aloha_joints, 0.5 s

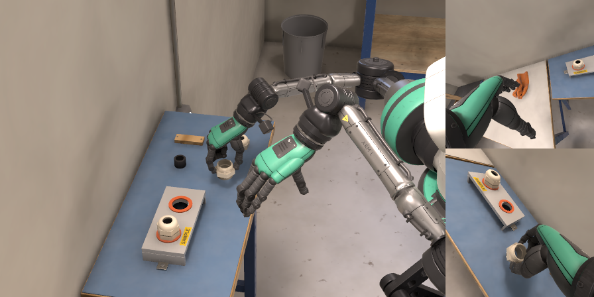R joints -28 71 43 118 67 -65 20, 454 -446 59, 0 1 -100, 100 -8 0, 26, tips 15 17 124, 15 74 125, 6 44 67, -10 40 60, -21 40 54. L joints 130 23 -80 94 84 -98 70, 487 -1 345, 0 0 -100, -100 0 0, 96, tips 15 12 123, 21 -106 124, 4 -106 125, -13 -107 122, -28 -104 102. Torso joints 210. Camera 845 956 1243, -21 -76 -61, -96 29 -3
[2.264, 0.405, -1.388, 1.639, 1.471, -1.713, 1.217, 1.00, 0.015, 0.012, 0.123, 0.021, -0.106, 0.124, 0.004, -0.106, 0.125, -0.013, -0.107, 0.122, -0.028, -0.104, 0.102, -0.490, 1.233, 0.756, 2.052, 1.162, -1.139, 0.345, 0.27, 0.015, 0.017, 0.124, 0.015, 0.074, 0.125, 0.006, 0.044, 0.067, -0.010, 0.040, 0.060, -0.021, 0.040, 0.054, 0.210]

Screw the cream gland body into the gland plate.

[2.264, 0.406, -1.388, 1.639, 1.471, -1.712, 1.217, 1.00, 0.015, 0.012, 0.123, 0.021, -0.106, 0.124, 0.004, -0.106, 0.125, -0.013, -0.107, 0.122, -0.028, -0.104, 0.102, -0.435, 1.647, 0.590, 1.798, 1.647, -0.903, -0.022, 0.12, 0.016, 0.034, 0.121, 0.017, 0.057, 0.122, 0.006, 0.045, 0.063, -0.010, 0.041, 0.057, -0.021, 0.041, 0.051, 0.210]
